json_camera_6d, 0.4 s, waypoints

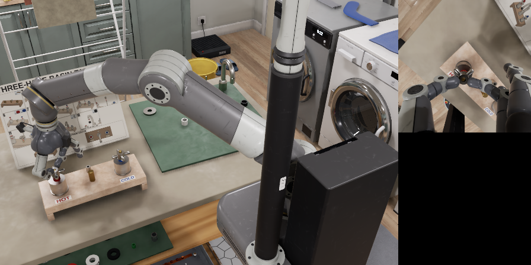R -445 113 1348, -9 76 64, 34 -58 74, 16, tips 0 -22 159, 30 95 177, 0 17 161, -30 94 176. Base. Camera 1054, -2 -79 -61
{"arm": {"position": [-0.445, 0.113, 1.348], "rotation": [-0.937, -0.286, 0.202, 0.337, -0.584, 0.738], "gripper": 0.016, "thumb": [0.000, -0.022, 0.159], "index": [0.030, 0.095, 0.177], "middle": [0.000, 0.017, 0.161], "ring": [-0.030, 0.094, 0.176]}, "base": [0.000, 0.000, 0.000]}

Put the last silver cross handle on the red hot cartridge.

{"arm": {"position": [-0.445, 0.118, 1.352], "rotation": [-0.936, -0.287, 0.205, 0.342, -0.593, 0.729], "gripper": 0.001, "thumb": [0.000, -0.013, 0.154], "index": [0.030, 0.094, 0.177], "middle": [0.000, 0.003, 0.154], "ring": [-0.030, 0.095, 0.176]}, "base": [0.000, 0.000, 0.000]}
